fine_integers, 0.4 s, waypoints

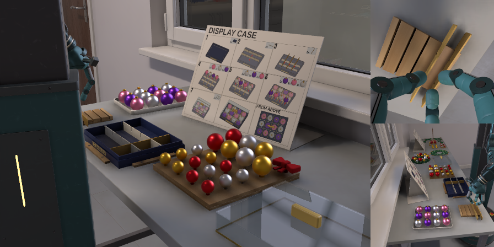R 446 -97 81, -1 0 -100, -25 97 0, 20, tips 0 -18 153, 16 9 153, -16 9 152. Base. Camera -930 -131 449, 92 -21 -33, -23 -97 -3
44641,-9744,8085,3923,-31100,29,1954,0,-1763,15265,1595,921,15276,-1573,908,15224,0,0,0

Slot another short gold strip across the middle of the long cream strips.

44909,-9540,3235,4216,-31146,-27,1989,0,-1744,15269,1646,927,15281,-1569,875,15220,1,2,0
